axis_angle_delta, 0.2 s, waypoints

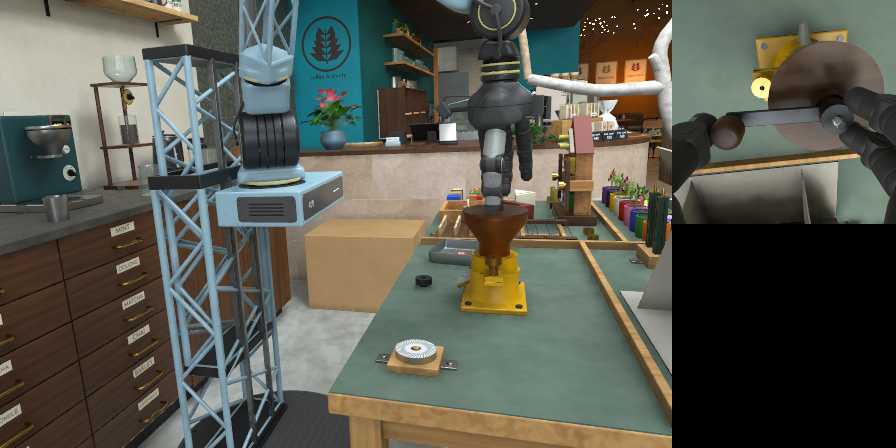R 574 -237 210, 1 4 -100, 18 98 5, 98, tips 0 -65 176, 30 56 178, 0 57 178, -30 118 163. Camera 544 -1109 349, -28 94 -21, 96 27 -6

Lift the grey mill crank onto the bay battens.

position: 0.0 0.0 1.6; gripper: 8.3; thumb: 0.0 1.5 0.0; index: 0.0 -1.1 0.0; middle: 0.0 -1.2 0.0; ring: 0.0 -0.8 0.6
